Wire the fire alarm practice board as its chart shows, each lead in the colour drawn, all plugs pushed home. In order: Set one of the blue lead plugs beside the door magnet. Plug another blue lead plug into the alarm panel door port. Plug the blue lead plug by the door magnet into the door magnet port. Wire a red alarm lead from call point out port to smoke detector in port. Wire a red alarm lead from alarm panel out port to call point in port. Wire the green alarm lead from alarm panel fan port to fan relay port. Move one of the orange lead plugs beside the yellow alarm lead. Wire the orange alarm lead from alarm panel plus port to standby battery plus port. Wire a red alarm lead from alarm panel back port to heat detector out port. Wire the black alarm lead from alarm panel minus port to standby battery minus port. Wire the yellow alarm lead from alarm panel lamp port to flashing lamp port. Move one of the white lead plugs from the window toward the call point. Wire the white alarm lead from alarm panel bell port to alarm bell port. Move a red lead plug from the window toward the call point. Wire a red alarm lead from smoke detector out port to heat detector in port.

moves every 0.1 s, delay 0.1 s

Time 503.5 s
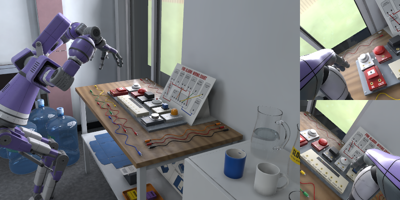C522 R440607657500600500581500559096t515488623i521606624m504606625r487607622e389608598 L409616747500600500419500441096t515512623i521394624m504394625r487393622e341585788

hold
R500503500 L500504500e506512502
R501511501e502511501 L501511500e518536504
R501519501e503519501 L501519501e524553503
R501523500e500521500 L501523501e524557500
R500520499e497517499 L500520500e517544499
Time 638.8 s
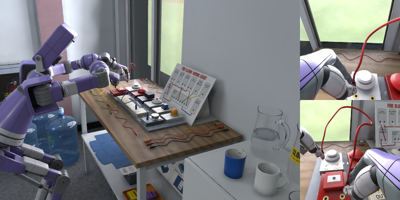C522 R435663746501587550600497503000t515537624i516559625m506545563r490543556e428622647 L454663777541587471438502422000t515463624i516442625m507455563r490457556e345638766

hold
hold
hold
R501505504498500501500 L501506501498500498500e497500501
R501510507497500502500 L503512501496500496500
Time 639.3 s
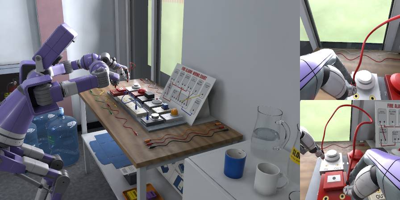C522 R435663746501587550600497503000t515537624i516559625m506545563r490543556e428622647 L454663777541586470438502422000t515463624i516442625m507455563r490457556e345638766

R501514509498500502500 L504515500497500496500
R501514507 L505515498
R501512504 L503513498499500499500
R500510501500500500500 L501510499
R500507500 L500507500
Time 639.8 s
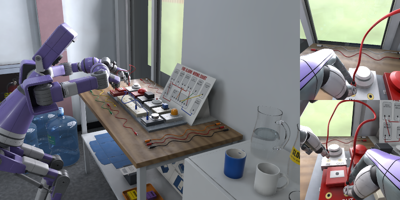C522 R436670749499588548600499503000t515537624i516559625m506545563r490543556e426626651 L456670777545583467438502422000t515463624i516442625m507455563r490457556e344641765

R500505500 L500505500
R500505500e500509501 L500505500
R500505500e500511501 L500504500
R500505500t502510497i502489497r500501499e500508501 L500505500
R500506500t501512496i502488496 L500506500t501490497i502511497
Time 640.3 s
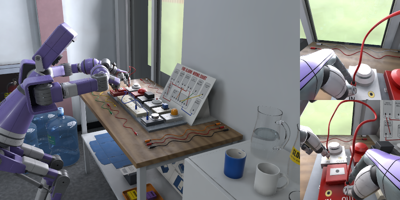C522 R435672749500588548600499503000t515537624i516559625m506545563r490543556e426629651 L456672777545583467438502421000t515463624i516442625m507455563r490457556e344642765

R500507500t501514495i502486495 L500507500t501488496i502513496
R500507500t501516494i503484494 L500508500t501486495i503515495
R501508500t501518493i503482493 L500509500t501484494i503517493
Rt501520492i503481492 Lt501482493i503518492
R500506500 L501506500t501481493i502519492
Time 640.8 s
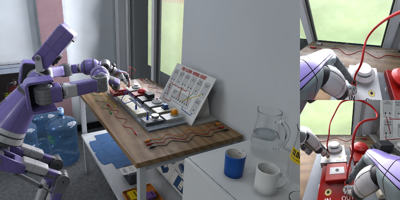C522 R435673749500588548600498503000t516538624i516558625m506545563r490544555e426631651 L456673777546583467438503421000t516462624i517443625m507455563r490457556e344643765

R500504500t501519493 L501504500
R500503501
hold
hold
hold
